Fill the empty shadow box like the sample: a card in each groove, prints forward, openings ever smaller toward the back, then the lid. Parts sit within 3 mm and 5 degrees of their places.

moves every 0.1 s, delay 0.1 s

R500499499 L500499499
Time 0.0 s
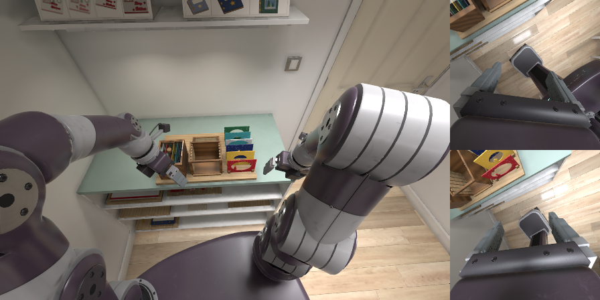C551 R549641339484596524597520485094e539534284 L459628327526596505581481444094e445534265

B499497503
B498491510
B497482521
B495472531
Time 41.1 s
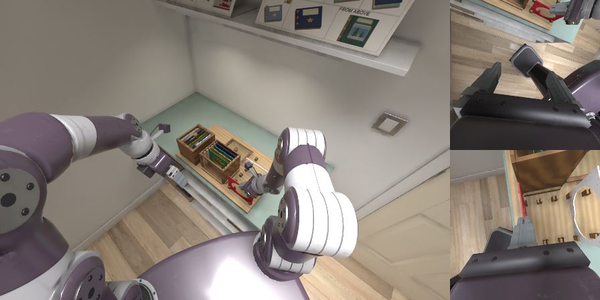C551 R519691353458582539566499575002e541576314 L459628327526596505581481444094e445534265

hold
R499485499
R500469499
R500456499
R499449499e499453490 Le500501500
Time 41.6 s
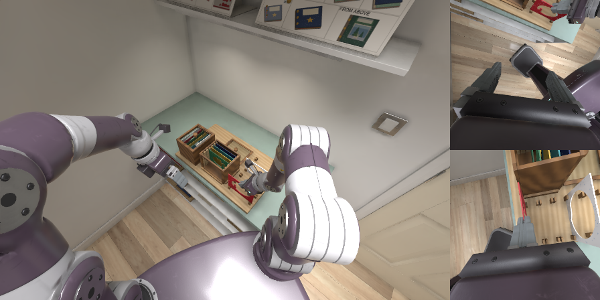C551 R519684353458582539566498575002e541571311 L459628327526596505581481444094e445534265

R499444499e498450488 Le500502499
R497446502
R489454512499499500500
R480464524
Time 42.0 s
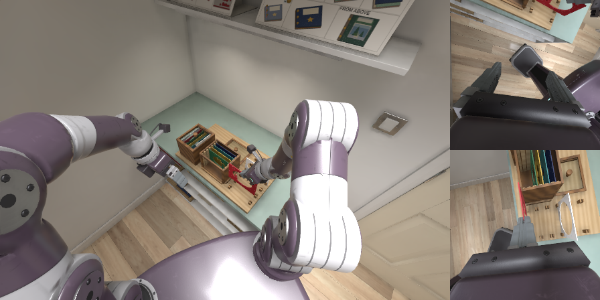C551 R519661353458582539566498575002e540550304 L459628327526596505581481444094e445534265

R472480534498500499500
R467492540
R464497542499500499500
R464497542499500499500
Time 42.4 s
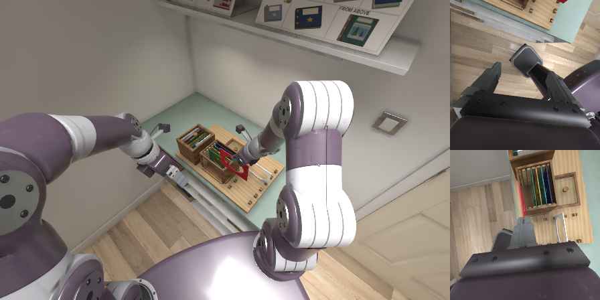C551 R508652367459584536566499575002e534545309 L459628327526596505581481444094e445534265

R465497541499500499500
R468499539500501499500
R475504530
R482508520501500500500
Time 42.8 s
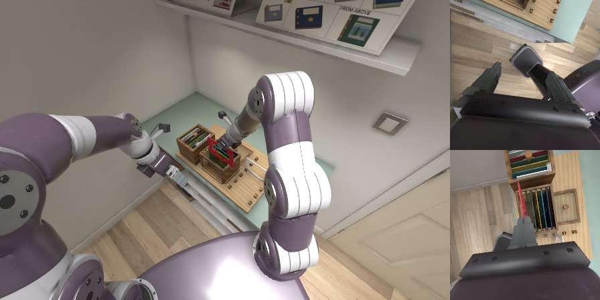C551 R494652384462586534566500575002e525549321 L459628327526596505581481444094e445534264

R491506511
R497504504
R499501501
hold
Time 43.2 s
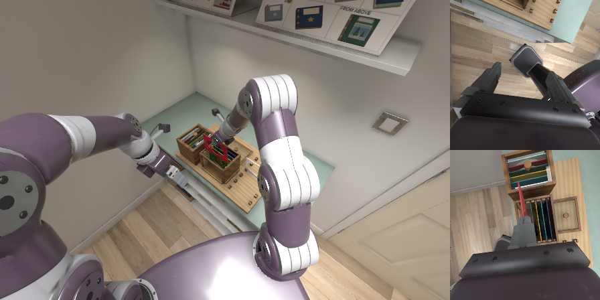C551 R489655390462586534566499575002e522553326 L459628326526596505581481444094e446534264

hold
R500500499
hold
hold
